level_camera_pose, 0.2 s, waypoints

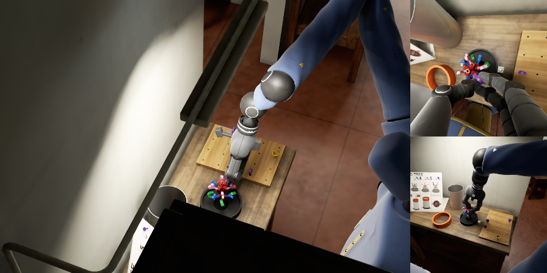R 107 1533 1097, -18 96 -22, 29 27 92, 0, tips 0 -6 174, 15 8 178, -15 2 175. Camera 1655, 1 78 63, 100 -2 0
R527883524482596478529527592000t500500500i500500500m500500500

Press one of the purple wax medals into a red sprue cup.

R527883524482596477529527592000t500522487i500477489m500485492
